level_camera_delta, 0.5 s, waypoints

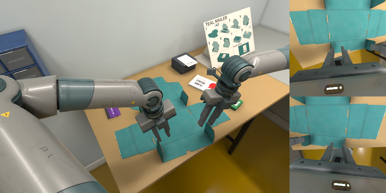R 218 588 421, -20 98 -6, 95 21 25, 38. L 37 589 365, 19 98 6, 89 -20 41, 29. Base. Camera 692, -4 71 71, 100 6 0

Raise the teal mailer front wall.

R493502485494547494495 L507506531483458498490 B500500500
